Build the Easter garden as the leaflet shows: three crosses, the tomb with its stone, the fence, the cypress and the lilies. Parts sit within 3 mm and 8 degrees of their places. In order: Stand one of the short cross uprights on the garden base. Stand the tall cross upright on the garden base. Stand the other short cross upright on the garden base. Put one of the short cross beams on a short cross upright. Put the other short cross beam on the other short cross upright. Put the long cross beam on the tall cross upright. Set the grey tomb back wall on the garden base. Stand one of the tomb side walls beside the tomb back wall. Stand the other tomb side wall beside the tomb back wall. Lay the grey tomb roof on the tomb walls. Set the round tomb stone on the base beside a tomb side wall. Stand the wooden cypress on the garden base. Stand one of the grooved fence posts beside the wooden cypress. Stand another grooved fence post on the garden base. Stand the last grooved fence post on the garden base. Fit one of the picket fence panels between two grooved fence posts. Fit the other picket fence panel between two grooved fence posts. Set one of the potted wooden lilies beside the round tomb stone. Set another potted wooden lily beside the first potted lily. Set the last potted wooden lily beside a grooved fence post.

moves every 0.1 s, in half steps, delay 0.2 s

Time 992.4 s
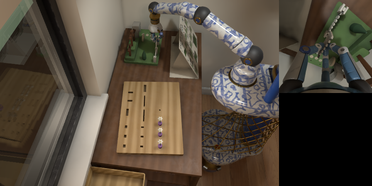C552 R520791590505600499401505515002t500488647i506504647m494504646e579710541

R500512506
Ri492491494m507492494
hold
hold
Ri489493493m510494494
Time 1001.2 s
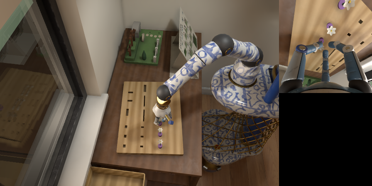C552 R519793426494600503400494506019t500483647i515509647m485509646e585688459

R498500408
R499504426499498503500
R498510455
R499516481
R498512496
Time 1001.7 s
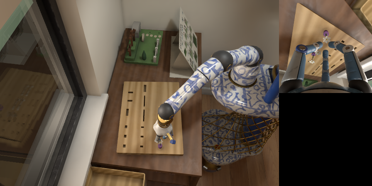C552 R519793402493600503400493504019t500483647i515509647m485509646e584700446

hold
hold
R500498500
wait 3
R500504500t500494500i505503500m495503500
R501508502t500489500i509505500m490505500
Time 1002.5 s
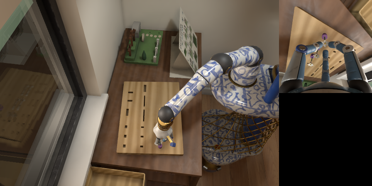C552 R519795401493600503400493504019t500483647i515509647m485509646e584703445

R499512503m491505500
R499510503
R500510500
R500514500
R500526500
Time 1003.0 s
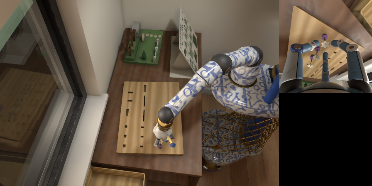C552 R518797401493600503400493504039t500472647i523514647m476514646e583704445

R501540502
R501554502
R500558500
R500548500
R500532500
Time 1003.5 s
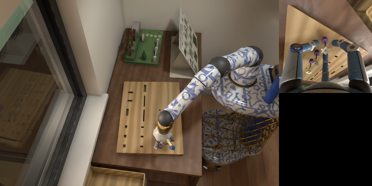C552 R519805401493600503400493504041t500472647i524514647m475514646e582708443

R500514500
hold
hold
hold
Rt500505500i495497500m504498500
hold
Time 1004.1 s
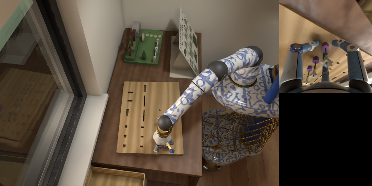C552 R519813401493600503400493504041t500472647i524514647m475514646e581712442

Rt500505500i495497500m504498500
Rt500505500i495497500m504498500
Rt500505500i495497500m504498500
Rt500505500i495497500m504497500
Rt500505500i495497500m504497500
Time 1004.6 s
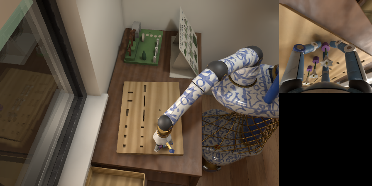C552 R519813401493600503400493504027t500479647i518510647m480512647e581712442

Rt500505500i495497500m504497500
Rt500502499i497498498m502499499
Rt500504498i493496496m506497497
Rt500508495i489493493m510494494
Rt500509495i488493493m511494494
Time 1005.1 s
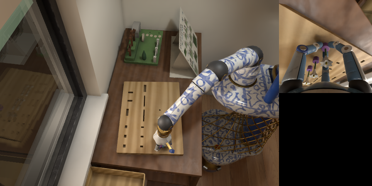C552 R519813401493600503400493504020t500482647i514508648m483510647e581712442

R500494500
R501482502t500507497i490495495m508495496
R500468504t500505498i492496496m507496497
R500456506
R499442518t500506498
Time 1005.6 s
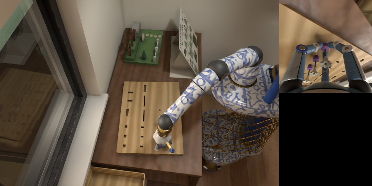C552 R519811401493600503400493504018t500483646i514508647m484509646e581711443

R497426538
R496424562
R495438580
R494460594501502497500t500507496i491495495m509495496
R493480603501504497500t500508496i489494494m510495495
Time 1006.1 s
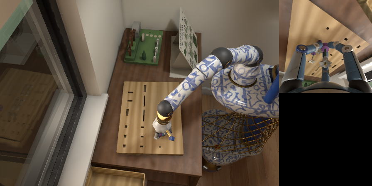C552 R518794411492600502400492504018t500483647i514508647m484509646e584698449

R491492608t500509496m510494495
R492498610502502499500t500507497i491495495m509495496
R492498610502502499500t500508497i490494495
R492498610t500506498i492496497m507496497
R492498610500502500500
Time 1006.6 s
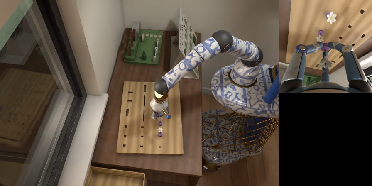C552 R515790439493600503400493506018t500483646i514508646m484509646e584687463

R492498610i492496496
R492496610502504499500
R492498610
R491498608
R492498610500502500500
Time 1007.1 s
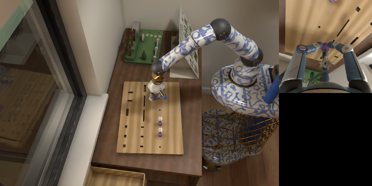C552 R513790468493600504401493508018t500483647i514508647m484509646e584681477

R492498610
R492496610502502499500
R492496610502504499500
R492498610
R492498610500502500500
